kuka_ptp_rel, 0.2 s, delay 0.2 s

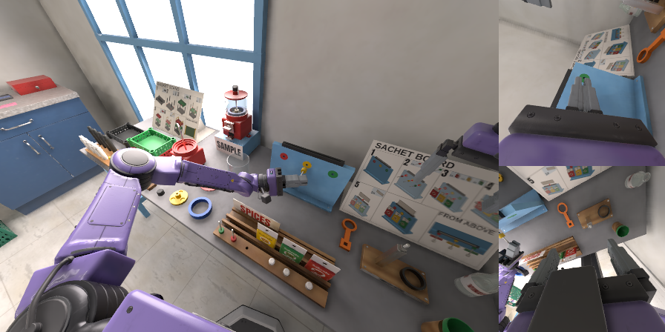R joints 156 52 48 97 82 126 -164, 451 -300 345, 0 0 -100, -46 -89 0, 94. L joints 96 35 56 96 -124 48 102, 552 -38 172, 27 -95 15, -4 -16 -99, 5. Torso joints 691. Base. Camera 129 25 607, 69 22 -69, 30 -95 0

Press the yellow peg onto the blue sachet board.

L: PTP_REL {A1 0.01, A2 -0.87, A3 -0.14, A4 -1.34, A5 -0.23, A6 0.47, A7 0.63}
L: GRIP(0.1)
